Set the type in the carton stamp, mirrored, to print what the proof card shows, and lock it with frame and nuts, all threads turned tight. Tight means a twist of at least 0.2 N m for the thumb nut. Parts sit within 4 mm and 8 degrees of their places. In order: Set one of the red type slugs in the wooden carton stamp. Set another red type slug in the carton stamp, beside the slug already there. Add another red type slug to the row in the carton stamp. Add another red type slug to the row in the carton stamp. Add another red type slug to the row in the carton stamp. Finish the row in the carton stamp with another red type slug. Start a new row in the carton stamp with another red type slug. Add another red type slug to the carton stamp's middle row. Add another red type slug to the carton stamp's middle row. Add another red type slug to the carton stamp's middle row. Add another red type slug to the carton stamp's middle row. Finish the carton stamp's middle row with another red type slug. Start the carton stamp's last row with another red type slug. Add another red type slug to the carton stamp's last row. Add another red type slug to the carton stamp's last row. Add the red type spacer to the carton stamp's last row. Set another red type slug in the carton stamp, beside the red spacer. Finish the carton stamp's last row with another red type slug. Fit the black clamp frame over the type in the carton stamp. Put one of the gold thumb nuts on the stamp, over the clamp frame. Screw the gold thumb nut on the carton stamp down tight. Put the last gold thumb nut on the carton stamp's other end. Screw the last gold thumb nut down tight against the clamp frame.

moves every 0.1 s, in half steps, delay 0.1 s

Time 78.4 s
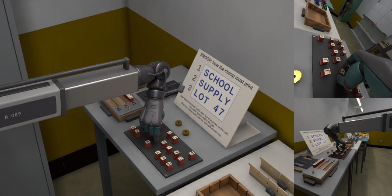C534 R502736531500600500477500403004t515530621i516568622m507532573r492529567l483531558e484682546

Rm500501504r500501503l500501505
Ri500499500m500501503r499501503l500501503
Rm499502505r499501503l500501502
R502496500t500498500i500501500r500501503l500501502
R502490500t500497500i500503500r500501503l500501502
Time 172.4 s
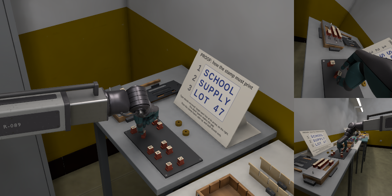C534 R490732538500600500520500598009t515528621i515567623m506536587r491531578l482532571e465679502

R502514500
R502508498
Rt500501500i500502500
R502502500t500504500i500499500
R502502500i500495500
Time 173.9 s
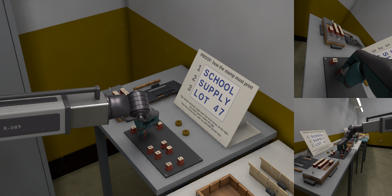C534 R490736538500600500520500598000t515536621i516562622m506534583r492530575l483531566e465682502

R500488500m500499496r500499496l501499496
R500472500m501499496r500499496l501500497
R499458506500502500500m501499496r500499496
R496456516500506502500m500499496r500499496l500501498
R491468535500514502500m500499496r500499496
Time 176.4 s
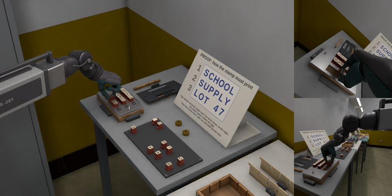C534 R459727584500600500585500553000t515536621i516562622m507533570r492529564l483531556e422674547

R498514488516502474500
R495510491513500478500
R495506495508500487500
R497504495502500498500
R502504498495500509500
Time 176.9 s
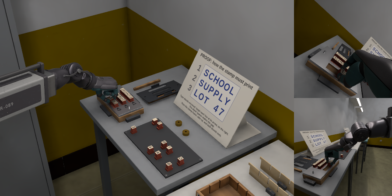C534 R458729583518598510584480551000t516536621i516562622m507533570r492529564l483531556e413681541

R508506501489500519500
R510508503486500524500t502513495
R510508503486500524500
R508504503489500517500
hold
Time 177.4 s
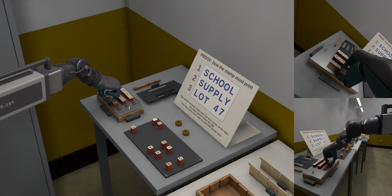C534 R459731583503600502586497552000t516537621i516563622m507533570r492529564l483531556e420678545

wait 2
R502502498t501507498i501492499r500500499
Rt500499500i500499500r500501500
Ri500501500r499500500
Rt500499500r500500499
R500502498t500499500i500501500r500500499
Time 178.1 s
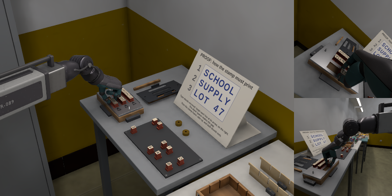C534 R459731583500600500586500552000t516536621i516564622m507533570r492529564l483531556e422677547

Rt500498500i500501500m500500501r500500501l500500501
R500500498t500493500i500505500m500500502l500500502
R499500496t500488501i500508500m500501507r499501507l500500507
R497500495t500487501m500502507l500500505
R499500496t499494501m499502511l500500506
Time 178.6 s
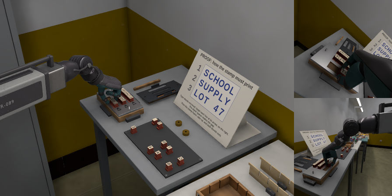C534 R459731583500600500586500552006t516530621i516569623m507533573r492529567l483531559e421677546

Rt499499500m499502508r500501503
R502500498i500499500m499502505r500501503l500500506
Rm500501503r500501503l500500505
Rt500501500m500501503r500501503l500500505
Ri499499500r500501503l500501502
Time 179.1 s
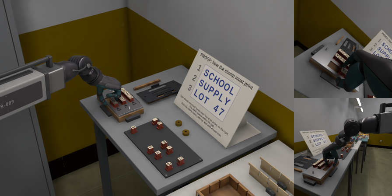C534 R458731583500600500586500552014t515524622i516572623m506536585r492531575l482531568e421677546

Rt500498500i499502500m500501502l500501502
R501500496l500501502
R497498495m500500501r500500501
R498492498i500499500
R500486498i500499500
R502478498
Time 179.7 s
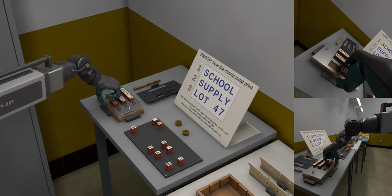C534 R457730582500600500586500552017t515523622i515573623m506536587r492532578l482532570e420677545

R505472497
R518476490
R535488479t500501500i500501500
R562496463t500504500i500497500
R586498450
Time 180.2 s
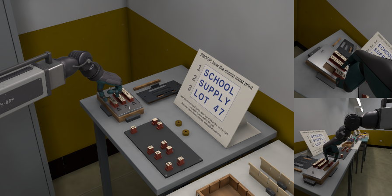C534 R461725580500600500586500552017t515523622i515573623m506536587r492532578l482532570e423673544

R599500442t500504500
R602500440500498498500i500497500
R600500442t500502500r500499499
R598500442t500499500i500501500
R586508448t500499500i500501500
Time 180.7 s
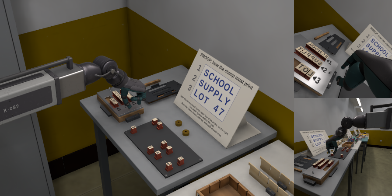C534 R485725566500600500585500553010t515528622i515568623m506536587r492532578l482532570e443673533

R571518458t501505499i501495500m500500499r500500499l501500500
R546526472t500501500i500501500m499500500r499500500
R527528484i500501500m499500500
R511520492500500500500t500498501i500501500m500500501
Ri500499500m501500500l500501501
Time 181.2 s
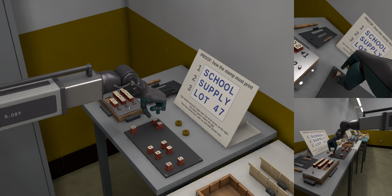C534 R500730557500600500585500553008t515529622i515569623m506536587r491531578l482532570e457677526

R502502500
R502500500
R502502500
R502512500
R502526502502498500500r501500500
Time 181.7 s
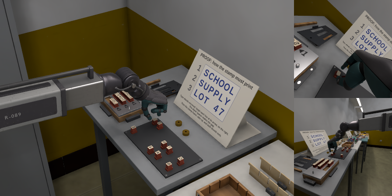C534 R501731556500600500585500553009t515528622i515568623m507536587r491531578l481532571e458678526

R502526502
R502518500
R502508500
R502504500t500502500i500498500
Rt500506500i500494499
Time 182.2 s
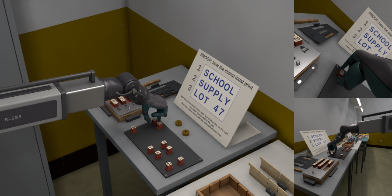C534 R501736557500600501585500553009t515528622i515568623m507536587r492531579l482533571e458682526

R500502498
R500502498t500505500
Rt500504500i500501500
Rt500502499i500503501
Rt501507497i501496499m500499498r500499497l501499498
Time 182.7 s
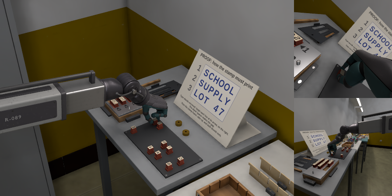C534 R501736557500600501585500553001t515534622i516563622m507536587r492531579l482533571e458682526

Rt501512495i501490498m500498496r500499496l502499496
Rt501513495i502486497m500498496r500499496
Rm500498496r500499496l502499496
Rt501512496m500498496r500499496l501499496
Rt502515495i502487497m500499496r500499496l501499496
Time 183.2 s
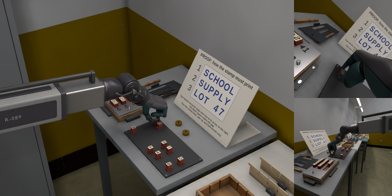C534 R501736557500600501585500553000t515537621i516562622m507534582r492530575l483531566e458682526

R502498498m500499496r500499496l501499496
R502488498m500499496r500499496l501500496
R502474500t502514495i501489497m500499496r500499496
R495460503t502513495i501490497m500499496r500499496l500500498
R489456506t502512496i501490498m500499496r500499496l500500498
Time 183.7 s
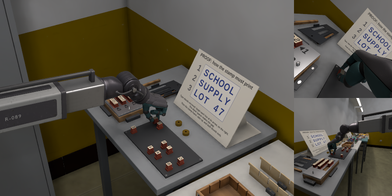C534 R501734557500600501585500553000t515536622i516562622m507532576r492529569l484530560e458680526

R475466517t502513495i502489497r500500496
R462482527t502514495i502486497m500500497l500501499
R444488538
R434484547m500501498r499501498
R428480550r499501498
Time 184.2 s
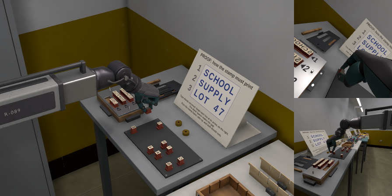C534 R492726563500600500585500553000t515537622i516563622m507532571r492528565l483531557e450674530

R428478550t501513495i501489497
R428486550t501512496i501491498r500500498
R430494550t501511496
R430500550500502502500t502510496i501492498
R430500548i501493498
